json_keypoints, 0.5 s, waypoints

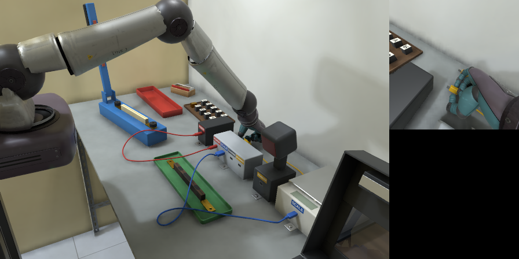R 732 113 14, -12 30 -95, 98 17 -8, 6, tips 18 28 106, 18 65 107, 6 33 87, -10 40 66, -21 39 59. Base. Camera 127 -726 583, 38 80 -46, 90 -43 0
{"arm": {"points": [746.5, 77.7, 127.1, 718.9, 111.2, 14.5, 744.2, 115.5, 12.5], "thumb": [17.7, 28.2, 106.3], "index": [17.6, 64.9, 106.9], "middle": [5.5, 33.1, 86.7], "ring": [-9.8, 40.2, 65.6], "little": [-21.0, 39.0, 59.3]}, "base": [0.0, 0.0, 0.000]}

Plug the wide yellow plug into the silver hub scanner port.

{"arm": {"points": [752.9, 78.3, 119.0, 730.7, 112.7, 5.5, 756.3, 117.1, 4.8], "index": [17.3, 65.9, 107.8], "middle": [5.5, 33.3, 87.2], "ring": [-9.9, 40.2, 65.3], "little": [-21.6, 39.1, 58.8]}, "base": [0.2, 0.0, 0.000]}
